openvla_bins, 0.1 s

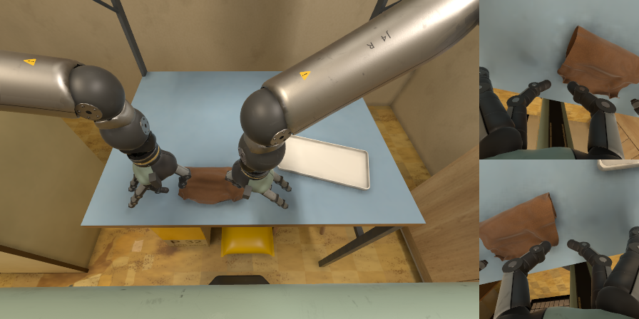R 22 71 570, -6 39 92, 96 28 -5, 26, tips 0 -22 145, 23 102 129, 0 21 146, -23 103 129. L -177 71 570, 9 54 84, 96 -28 8, 26, tips 0 23 145, 23 -102 129, 0 -21 147, -23 -103 129. Base. Camera 572, 0 -57 -82

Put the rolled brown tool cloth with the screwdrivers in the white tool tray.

131 125 128 123 132 140 52 128 128 128 128 128 128 128 128 128 128 128 128 125 125 128 125 123 117 53 128 128 128 128 128 128 128 128 128 128 128 128 128 128 128
